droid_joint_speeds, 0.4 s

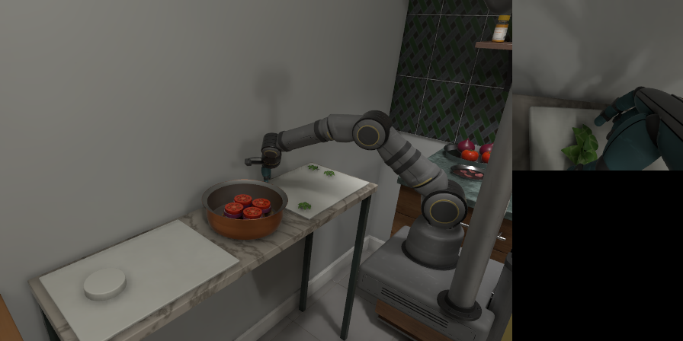R joints -20 43 -8 72 -36 52 82, 623 61 30, 1 -1 -100, 68 -73 1, 35, tips 13 7 105, 13 72 105, 5 37 62. Torso joints 451. Base. Camera -152 936 586, 63 -67 -40, -72 -69 2

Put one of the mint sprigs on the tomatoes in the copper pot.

[-0.01, 0.02, -0.01, 0.01, -0.01, -0.03, 0.02, 0.62, 0.001, 0.014, 0.000, 0.000, -0.013, 0.000, 0.000, 0.000, 0.000, 0.000, 0.000, 0.000, 0.000]
